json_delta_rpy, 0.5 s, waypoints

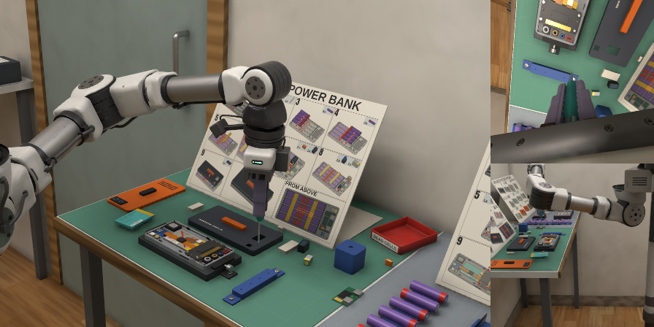R 697 -100 978, 0 0 -100, 69 72 0, 14. Base. Camera 132 -912 1466, 51 77 -38, 84 -53 3

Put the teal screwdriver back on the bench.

{"arm": {"position": {"x": 86.6, "y": -42.0, "z": 5.1}, "rotation": {"roll": 0.2, "pitch": -0.4, "yaw": -67.7}, "grip": 0.00}, "base": {"forward": 0.1, "left": 0.0, "turn_left": 0.0}}
